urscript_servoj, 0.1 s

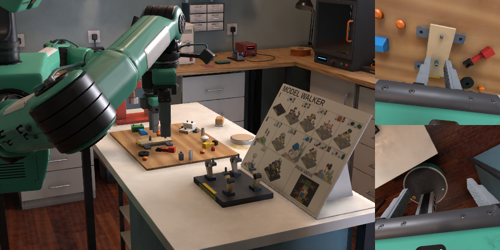R joints 133 65 -101 125 -59 103 -110, 397 -298 1111, 0 0 -100, -14 -99 0, 110. L joints 104 80 -110 111 91 -83 -138, 487 467 869, 0 0 -100, 20 -98 0, 26. Torso joints 545. Base. Camera 215 -1369 1425, 20 94 -28, 98 -21 -1
servoj([2.3151, 1.1411, -1.7546, 2.1818, -1.0316, 1.7926, -1.9257]) # right
rq_move(0) # right
servoj([1.8213, 1.3876, -1.9218, 1.9378, 1.5801, -1.4571, -2.4016]) # left
rq_move(195) # left
set_torso([0.545])
set_base([0.000, 0.000, 0.0000])

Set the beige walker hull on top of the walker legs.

servoj([1.8065, 1.3828, -1.9262, 1.9341, 1.5731, -1.4404, -2.4002]) # left
rq_move(107) # left
set_base([0.000, 0.000, -0.0005])
